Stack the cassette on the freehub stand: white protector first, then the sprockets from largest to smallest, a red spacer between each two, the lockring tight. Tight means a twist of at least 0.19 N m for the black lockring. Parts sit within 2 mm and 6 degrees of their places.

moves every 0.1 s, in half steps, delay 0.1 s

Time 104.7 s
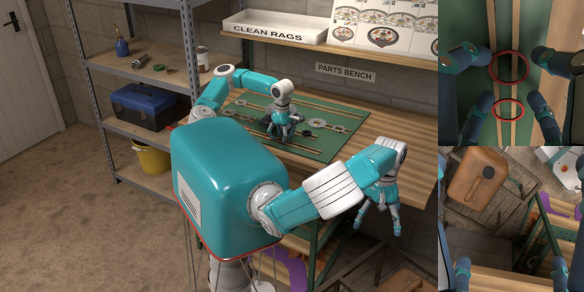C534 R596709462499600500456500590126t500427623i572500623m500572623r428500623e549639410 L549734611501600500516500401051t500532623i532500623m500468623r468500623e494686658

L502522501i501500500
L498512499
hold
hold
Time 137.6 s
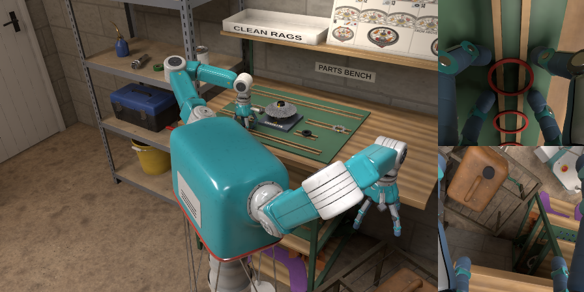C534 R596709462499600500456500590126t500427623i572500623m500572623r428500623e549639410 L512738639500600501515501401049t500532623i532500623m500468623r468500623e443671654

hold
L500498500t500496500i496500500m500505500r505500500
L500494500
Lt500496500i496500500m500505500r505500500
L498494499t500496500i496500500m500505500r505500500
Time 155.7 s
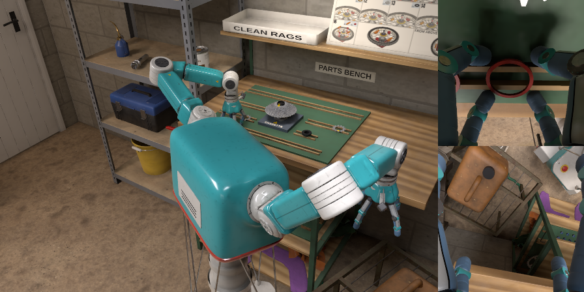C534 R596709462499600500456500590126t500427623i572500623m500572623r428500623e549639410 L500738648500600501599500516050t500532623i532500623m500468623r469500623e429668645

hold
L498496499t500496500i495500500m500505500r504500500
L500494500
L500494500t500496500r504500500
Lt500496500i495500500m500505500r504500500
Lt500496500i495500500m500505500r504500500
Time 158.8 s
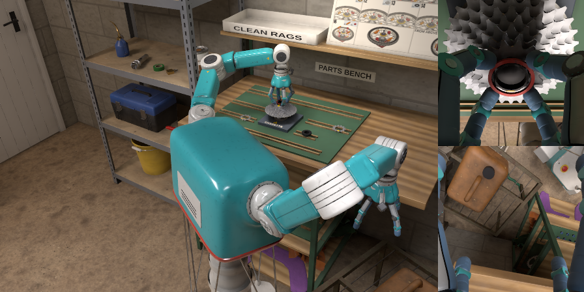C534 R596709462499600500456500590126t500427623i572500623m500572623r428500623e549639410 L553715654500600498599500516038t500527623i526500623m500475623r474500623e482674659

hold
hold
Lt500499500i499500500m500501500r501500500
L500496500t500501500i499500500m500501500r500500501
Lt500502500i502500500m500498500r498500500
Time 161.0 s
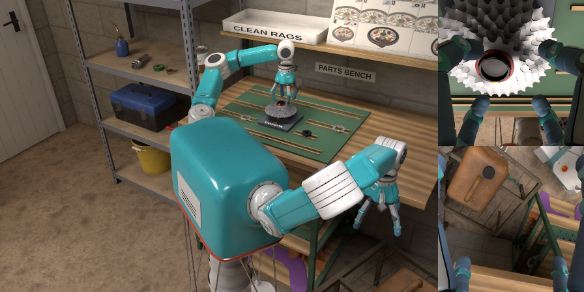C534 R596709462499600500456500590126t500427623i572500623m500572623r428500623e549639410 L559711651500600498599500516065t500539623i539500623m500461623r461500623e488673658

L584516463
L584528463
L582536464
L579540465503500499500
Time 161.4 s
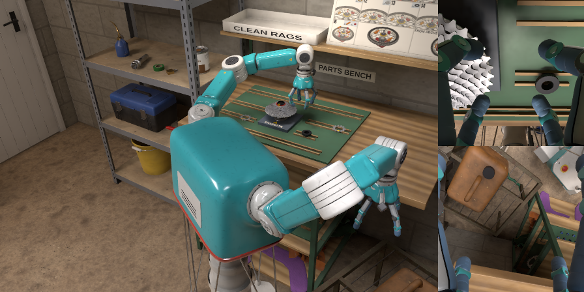C534 R596709462499600500456500590126t500427623i572500623m500572623r428500623e549639410 L577714644500600499599500516065t500539623i539500623m500461623r461500623e506675651

L579542465
L581540466
L581540466501500498500
L576538466
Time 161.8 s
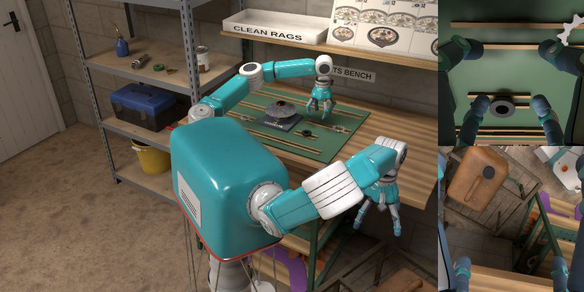C534 R596709462499600500456500590126t500427623i572500623m500572623r428500623e549639410 L595724636500600500599500516065t500539623i539500623m500461623r461500623e523680640

L568534468
L553526477
L536516486503500499500
L517506493
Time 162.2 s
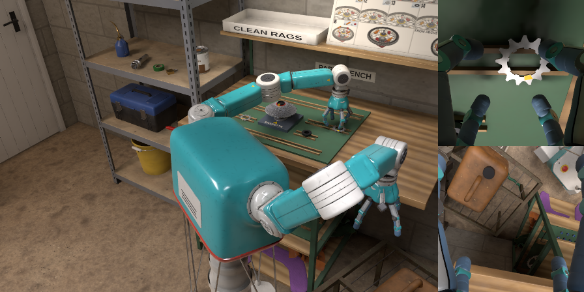C534 R596709462499600500456500590126t500427623i572500623m500572623r428500623e549639410 L610732629500600500599500516065t500539623i539500623m500461623r461500623e538685623

L504500497501500498500
hold
hold
L498506499
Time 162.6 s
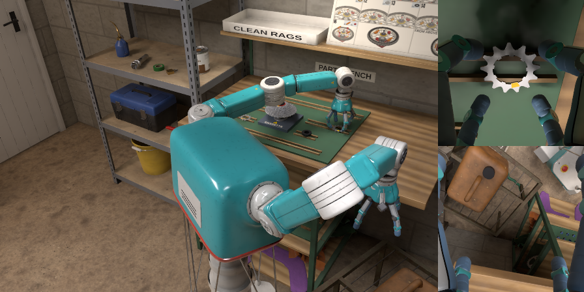C534 R596709462499600500456500590126t500427623i572500623m500572623r428500623e549639410 L612733628500600501599500516065t500539623i539500623m500461623r461500623e540686619

L498516499
L496522498
L496520498
L498510499
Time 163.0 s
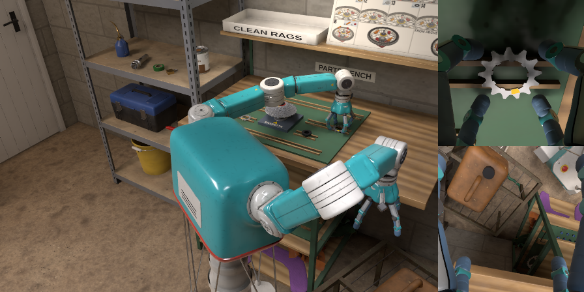C534 R596709462499600500456500590126t500427623i572500623m500572623r428500623e549639410 L612737628500600501599500516065t500539623i539500623m500461623r461500623e540687620

hold
hold
L498496499t500496500i496500500m500504500r504500500
L498492499t500495500i495500500m500505500r505500500
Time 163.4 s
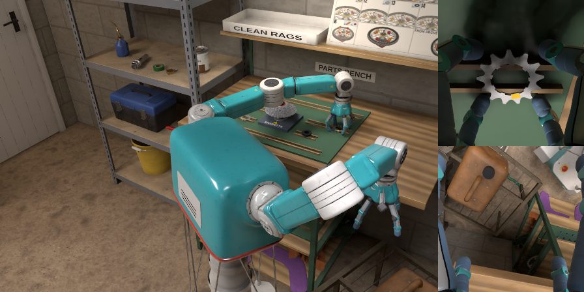C534 R596709462499600500456500590126t500427623i572500623m500572623r428500623e549639410 L612738628500600500599500516065t500539623i539500623m500461623r461500623e539688621

Lt500495500m500505500
Lt500495500i495500500m500505500r505500500
Lt500495500i495500500m500505500r505500500
L500494500t500499500i499500500m500502500r501500500
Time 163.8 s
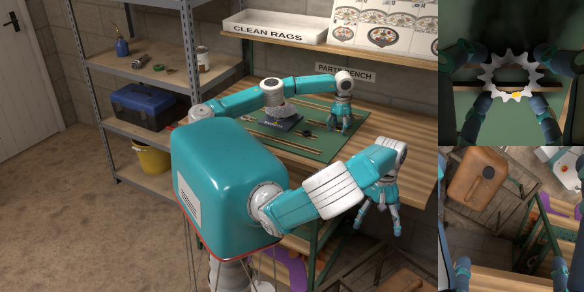C534 R596709462499600500456500590126t500427623i572500623m500572623r428500623e549639410 L612737628500600501599500516056t500534623i535500623m500465624r466500623e539688621

L497480501t500499499i497500499m500503499r503500499
L489466504m500504499
L467456513501504498500r502500499
L442456523501508498500t500498500i498500500m500503499
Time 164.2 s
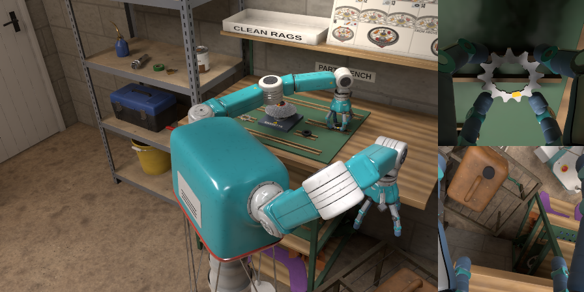C534 R596709462499600500456500590126t500427623i572500623m500572623r428500623e549639410 L610733629501600501599499515056t500535623i534500623m500465623r466500623e539686622

L423456532504510497500
L416454535504512497500
L414452536503512499500
L412452535503512499500
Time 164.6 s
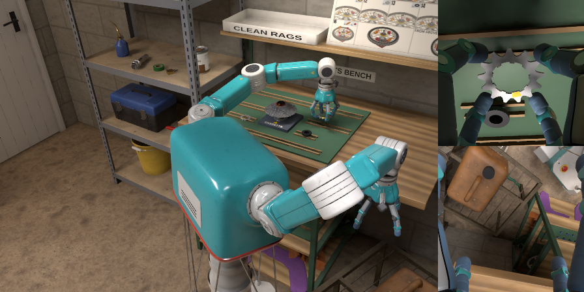C534 R596709462499600500456500590126t500427623i572500623m500572623r428500623e549639410 L594723636503600503600497507056t500535623i535500623m500465623r466500623e523680640

L412452535505512498500
L414452536505512498500e417468540
L414458536504512500500
L411466537503512499500
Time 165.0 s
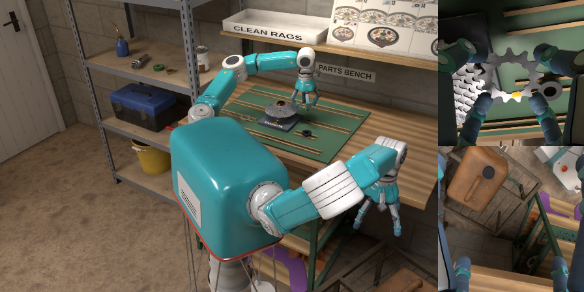C534 R596709462499600500456500590126t500427623i572500623m500572623r428500623e549639410 L576714645505600507600495498056t500535623i535500623m500465623r466500623e505674652

L411478537503512499500
L414490536505512498500
L434502526504510500500
L459510516
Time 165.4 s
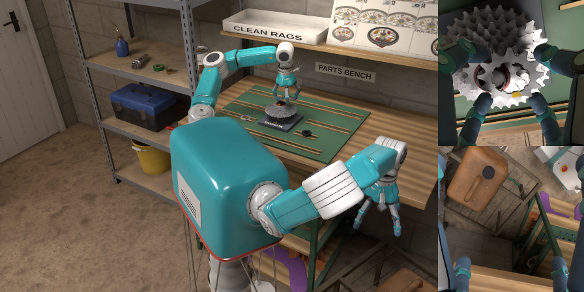C534 R596709462499600500456500590126t500427623i572500623m500572623r428500623e549639410 L557710653508599510599493489056t500535623i535500623m500465623r466500623e485672658

L482510509500502500500
L494504504
L498500499
hold
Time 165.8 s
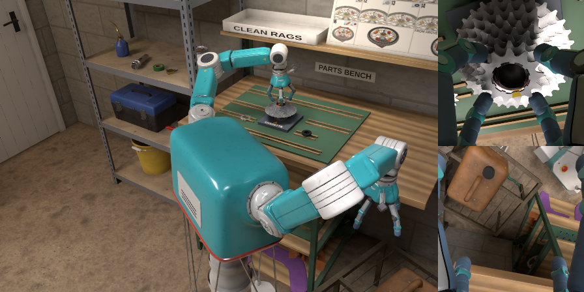C534 R596709462499600500456500590126t500427623i572500623m500572623r428500623e549639410 L554712654508599510599494488056t500535623i535500623m500465623r466500623e479672659

hold
hold
L496502498503502499500
L494506495505502498500
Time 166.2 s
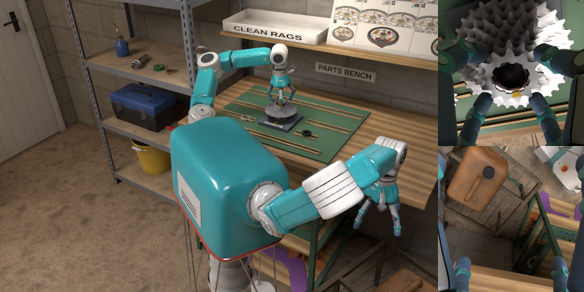C534 R596709462499600500456500590126t500427623i572500623m500572623r428500623e549639410 L554713654508599510599494487056t500535623i535500623m500465623r466500623e479672659

L494506495
L495504496
L498502499
L500502500
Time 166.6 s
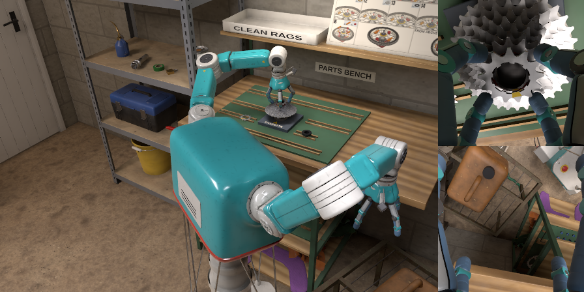C534 R596709462499600500456500590126t500427623i572500623m500572623r428500623e549639410 L553714654508599512599493487056t500535623i535500623m500465623r466500623e478673659

hold
L502498501
L501498503497502501500
L501498503494502504500
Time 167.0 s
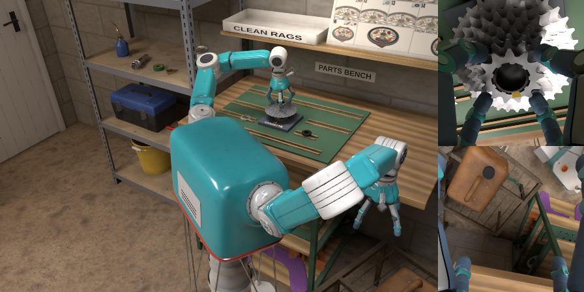C534 R596709462499600500456500590126t500427623i572500623m500572623r428500623e549639410 L553715654508599512599493486056t500534623i534500623m500465623r465500623e478673659

L501498503491500505500m500503500
L502500501490500506500
L500500500490500506500i498500499
L499500502492500507500
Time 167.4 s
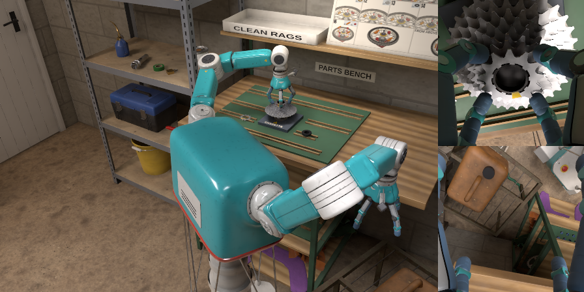C534 R596709462499600500456500590126t500427623i572500623m500572623r428500623e549639410 L553715654504600505599497486056t500534623i534500623m500465623r465500623e480673659

Lr503500500
L498498499
hold
hold
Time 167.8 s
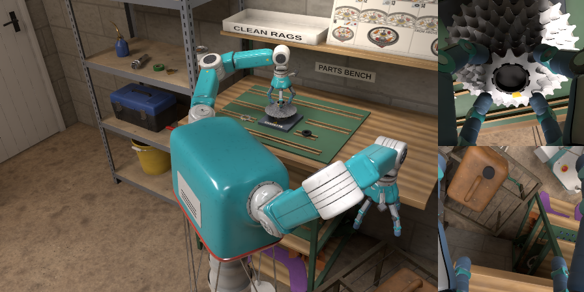C534 R596709462499600500456500590126t500427623i572500623m500572623r428500623e549639410 L553715654502600503599499486056t500534623i534500623m500465624r465500623e481674659

Li499500500
L500496500t500499500m500501500r501500500
Lt500501500i501500500m500499500r499500500
L498496499t500502500i502500500m500498500r498500500
L498492499t500504500i504500500m500496500r496500500
L498488499t500505500i505500500m500495500r495500500
L500484500r496500500
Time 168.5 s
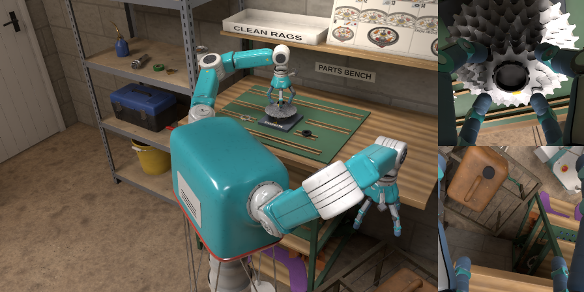C534 R596709462499600500456500590126t500427623i572500623m500572623r428500623e549639410 L553715654502600503599499486060t500536623i536500623m500463624r463500623e481674659

L500480500t500503500i503500500
hold
L498494499
hold
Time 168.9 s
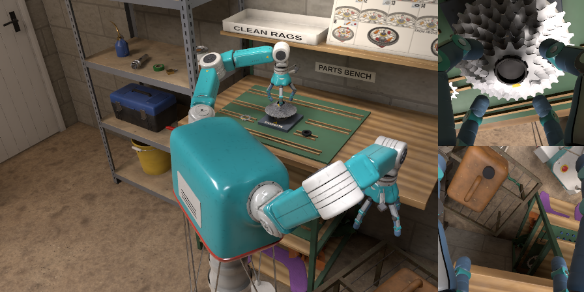C534 R596709462499600500456500590126t500427623i572500623m500572623r428500623e549639410 L553712654502600503599499486068t500540623i540500623m500459624r460500623e481673659

hold
L482494500500498500500t500495500i495500501m500506500r505500500
L464492501498496499500
L439494502498492499500t500495500i495500500r505500500
L419498503499488502500t500495500i495500500m500506500r505500500
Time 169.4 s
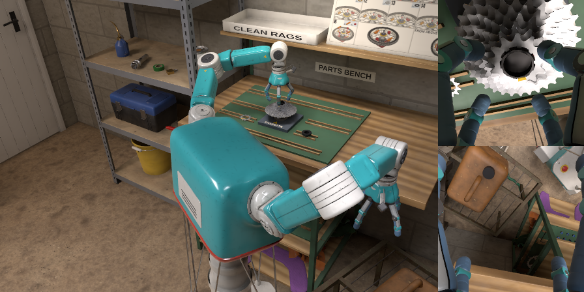C534 R596709462499600500456500590126t500427623i572500623m500572623r428500623e549639410 L550712654502600502599498488061t500537623i537500624m500463624r462500623e478672659

L407506504499488502500t500497499i495500499m500505499r504500499
L403516502498490499500t500490497i486500496m500514496r514500496
L405526503498490499500t500497499i496500499m500504499r503500499
L407534504499490502500t500494499i492500498m500509498r509500498
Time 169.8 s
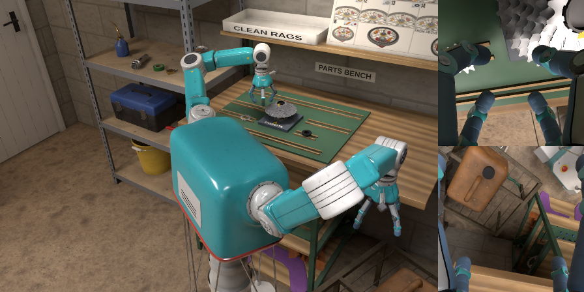C534 R596709462499600500456500590126t500427623i572500623m500572623r428500623e549639410 L531714655502600502600498496048t500531622i530500622m500470623r469500622e458671658

L407538504499488502500t500503502i506500502m500495502r495500502
L408538502497488501500
L408538502498488499500t500504501
L408538502500488500500e419492448
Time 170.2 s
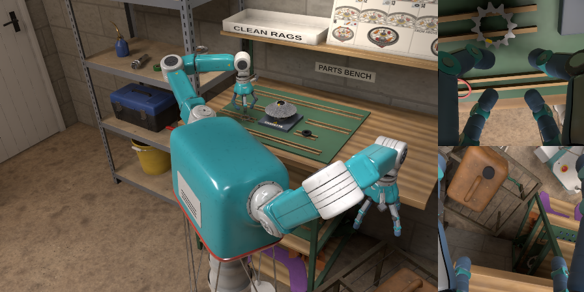C534 R596709462499600500456500590126t500427623i572500623m500572623r428500623e549639410 L511722656501600501600499505045t500530623i529500623m500472623r471500623e438669651

L412536504499488502500i501500500r499500500
L420532504497490501500m500499500
L437524503500492500500
L457516502500494500500
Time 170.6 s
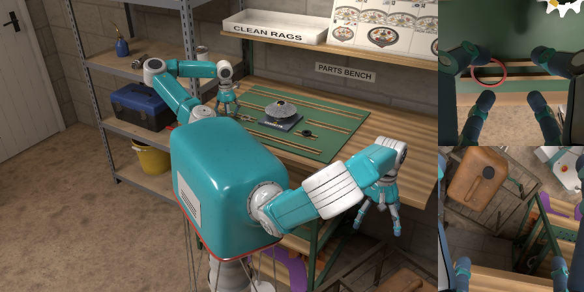C534 R596709462499600500456500590126t500427623i572500623m500572623r428500623e549639410 L492731657501600500599499513049t500532623i532500623m500469623r468500623e422667639

L478508500
hold
hold
hold
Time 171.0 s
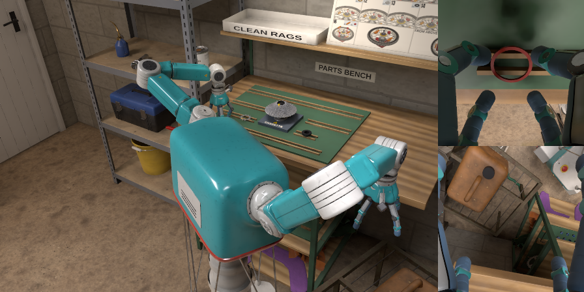C534 R596709462499600500456500590126t500427623i572500623m500572623r428500623e549639410 L486733658501600500599499516050t500532623i532500623m500468623r468500623e418666635

hold
hold
L502498501
hold
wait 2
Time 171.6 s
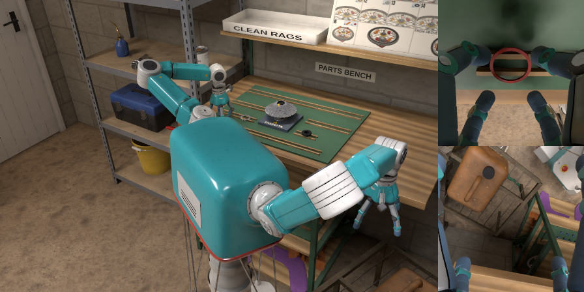C534 R596709462499600500456500590126t500427623i572500623m500572623r428500623e549639410 L486733658501600500599499516050t500532623i532500623m500468623r468500623e418666636

L500510500
L501522498
L501524498
L500522500
